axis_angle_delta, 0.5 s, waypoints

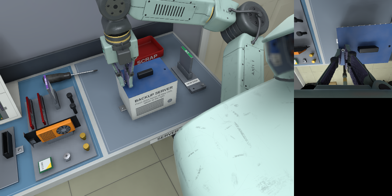R 569 128 135, 0 0 -100, -8 -100 0, 7. Camera 104 249 611, 60 -24 -77, -42 -91 -4

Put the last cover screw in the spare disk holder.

position: 0.3 -0.6 0.0; rotation: 0.00 0.00 1.00 68.9; gripper: 0.0
